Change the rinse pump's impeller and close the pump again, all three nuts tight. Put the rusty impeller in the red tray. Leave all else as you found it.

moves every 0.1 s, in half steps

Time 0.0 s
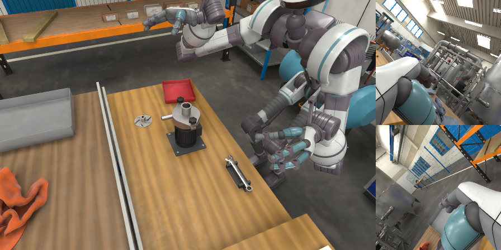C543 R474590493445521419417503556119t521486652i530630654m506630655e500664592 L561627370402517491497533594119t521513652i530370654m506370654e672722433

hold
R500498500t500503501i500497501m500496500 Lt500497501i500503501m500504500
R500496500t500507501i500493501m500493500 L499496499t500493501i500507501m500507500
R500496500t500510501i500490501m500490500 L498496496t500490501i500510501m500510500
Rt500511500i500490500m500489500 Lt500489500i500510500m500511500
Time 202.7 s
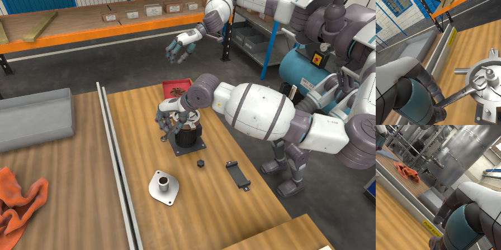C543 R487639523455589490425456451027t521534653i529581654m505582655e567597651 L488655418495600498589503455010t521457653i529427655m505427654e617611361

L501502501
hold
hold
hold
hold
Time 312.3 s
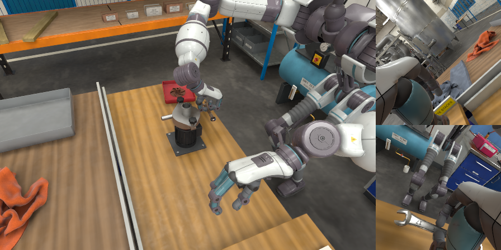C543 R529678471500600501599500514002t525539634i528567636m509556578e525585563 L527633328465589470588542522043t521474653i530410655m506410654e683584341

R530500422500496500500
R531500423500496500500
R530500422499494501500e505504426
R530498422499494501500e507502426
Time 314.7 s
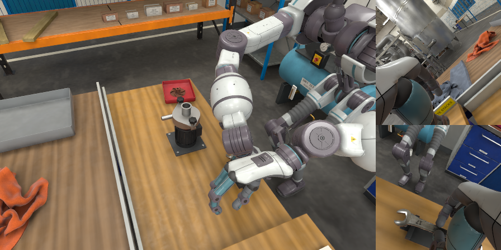C543 R555691399481598506595517527002t525539634i528567636m509556578e547609490 L527633328465589470588542522043t521474653i530410655m506410654e683584341

R499514499502500504500e504518498
R497526500505502507500e508534494
R497528500505502507500e510538495
R497522500e505530497
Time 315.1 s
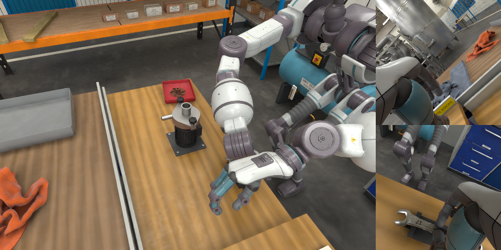C543 R554696399477597508594520527002t525539634i528567636m509556578e548615489 L527633328465589470588542522043t521474653i530410655m506410654e684584341

R500518500e504526501
R501518501t501506497i500496498e503526503
R501510499t501502499i500499499e503522503
R500506500t500499500i500501500e502518504
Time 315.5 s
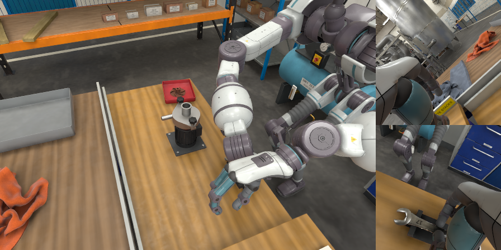C543 R554699399477597508594520527003t525539634i528567635m509556578e549620489 L527633328465589470588542522043t521474653i530410655m506410654e683584341

hold
Rt500499500
Rt500498500i500502500
Rt500496500i500504500
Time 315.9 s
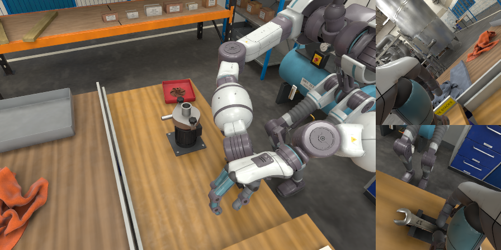C543 R554699399477597508594520527005t525537634i528569636m509556578e549621490 L527633328465589470588542522043t521474653i530410655m506410654e684584341

Rt500494500i499509500m500499504
Rt500493501i498512500m500498509
Rt499496500i498510500m500498509
Rt499499499m500499509
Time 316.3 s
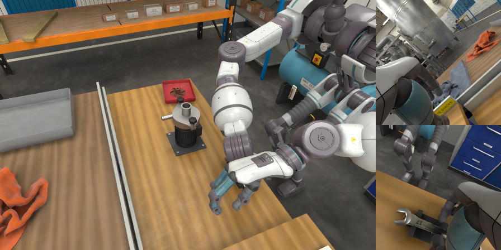C543 R554699399477597508594520527016t525531634i526580636m509554586e549621490 L527633328465589470588542522043t521474653i530410655m506410654e684584341

R500496500i499503500m500500506
R500474500t500497499i499505499
R500448500t500498500i499503500
R499432507t500495500i499505500m500500501
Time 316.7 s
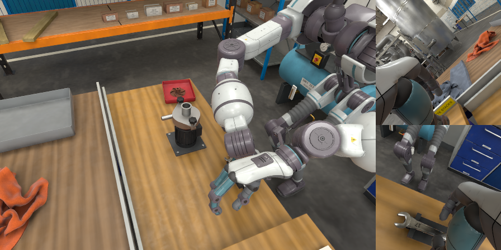C543 R554692399476597508594521527020t524529633i525585635m509554592e548618490 L527633328465589470588542522043t521474653i530410655m506410654e684584341

R498428520499504499500t500493503i499507500
R494434551491520498500t496491509i498509505
R492440581484534497500t496490513i497510510
R490444604480542498500t498491515i497509514
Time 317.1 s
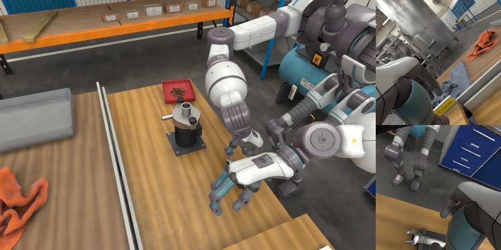C543 R554679411478597504597522510037t520518644i523597643m509554593e537612506 L527633328465589470588542522043t521474653i530410655m506410654e684584341

R492444611479544497500t502489512i498510514
R493446615478544494500t502490507i499508509
R492446617478546494500t501494502i500506504
R491446618480546495500t499499500
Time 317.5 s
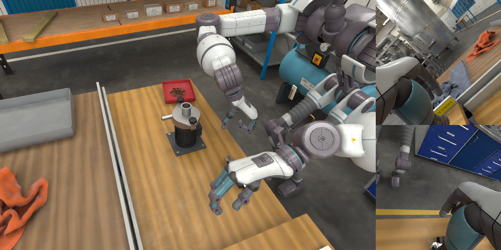C543 R552667435478598496595520475053t522507653i521608655m509554593e526609544 L527633328465589470588542522043t521474653i530410655m506410654e684584341

R492446619479546497500t499500500
R492446619477546496500
R492446619477546496500e524486688
R493446618480544495500e538482682
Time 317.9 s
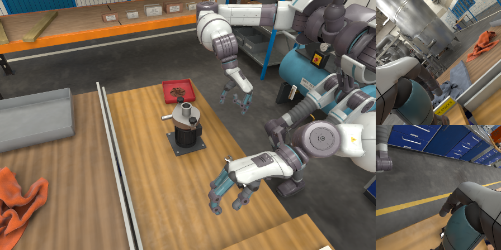C543 R550655459477596488581512442053t521508653i521608655m509554593e527606583 L527633328465589470588542522043t521474653i530410655m506410654e684584341

R495448616480544495500e553484677
R493448612479544497500e569486672
R493450609480542498500e579488663
R495460587484532497500e570488622
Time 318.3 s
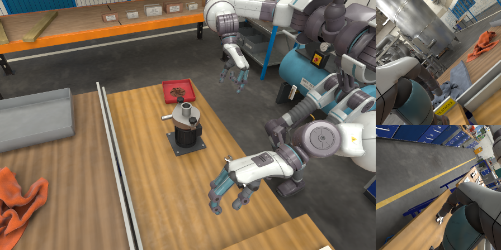C543 R549644482473594481559501419053t521508653i521608655m509554593e541603619 L527632328465589470588542522043t521474653i530410655m506410654e684584341

R497476560490522496500
R496488529496512499500
hold
R500500500
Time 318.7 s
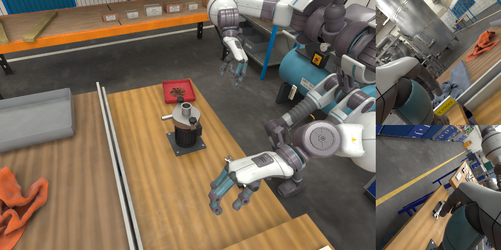C543 R549642488473594480553497415053t521508653i521608655m509554593e548602630 L527633328465589470588542522043t521474653i530410655m506410654e684584341

R500500500
R500500500500500500500
hold
hold
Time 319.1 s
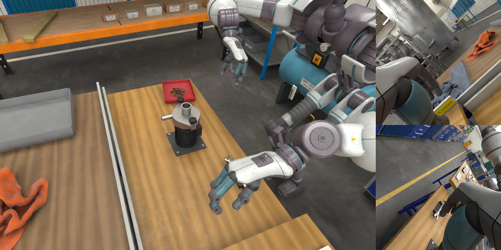C543 R549642488473594480553497415053t521508653i521608655m509554593e548602630 L527633328465589470588542522043t521474653i530410655m506410654e684584341

R500500500
hold
hold
hold
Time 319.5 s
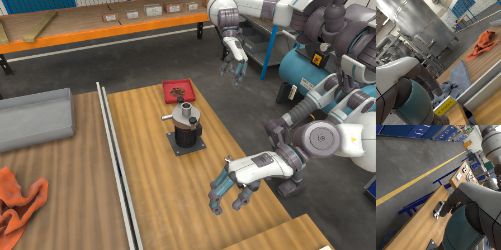C543 R549642488473594480553497415053t521508653i521608655m509554593e548602630 L527633328465589470588542522043t521474653i530410655m506410654e684584341

hold
hold
hold
hold
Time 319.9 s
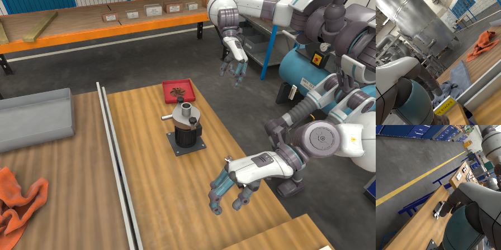C543 R549642488473594480553497415053t521508653i521608655m509554593e548602630 L527633328465589470588542522043t521474653i530410655m506410654e684584341

done
